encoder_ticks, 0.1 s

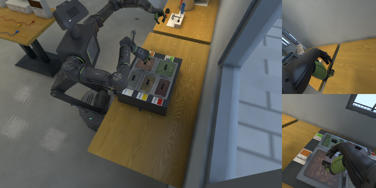R joints 94 17 -85 111 53 -88 115, 470 62 185, 11 36 -93, 97 -24 2, 26, tips 15 26 124, 23 67 125, 6 67 125, -10 40 66, -21 39 60. L joints 96 70 -77 101 57 -73 59, 564 409 260, 28 -1 -96, -87 -42 -25, 24, tips 15 -27 124, 24 -67 125, 6 -67 125, -10 -41 66, -21 -39 60. Torso joints 312. Base. Camera 539 -830 1065, -6 54 -84, 99 11 -1
3115,2237,1083,3314,2648,1043,3358,26,15,26,124,23,67,125,6,67,125,-10,40,66,-21,39,60,3142,2845,1171,3199,2694,1216,2720,24,15,-27,124,24,-67,125,6,-67,125,-10,-41,66,-21,-39,60,312,0,0,2048

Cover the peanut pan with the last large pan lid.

3138,2291,1075,3338,2672,1047,3338,49,15,14,124,23,79,125,6,79,125,-10,41,65,-21,39,60,3143,2844,1172,3199,2695,1213,2719,24,16,-28,124,24,-66,125,6,-66,125,-10,-41,66,-21,-39,60,311,0,0,2048
